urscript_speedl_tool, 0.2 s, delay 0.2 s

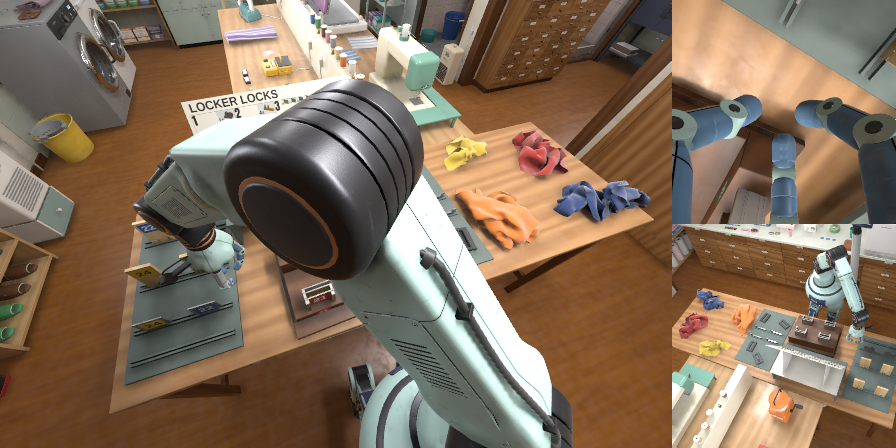R -258 568 243, 2 100 -2, -32 3 95, 25, tips 0 -26 147, 15 9 147, -15 9 147. Base. Camera 715, 0 83 56, 100 0 0

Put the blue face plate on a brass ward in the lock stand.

speedl(in_tool([0.180, -0.034, 0.083, -0.02, -0.01, 0.02]), a=5)
rq_move(211)
set_thumb([0.000, 0.000, 0.000])
set_index([0.000, 0.000, 0.000])
set_middle([0.000, 0.000, 0.000])
set_base([0.000, 0.000, 0.00])
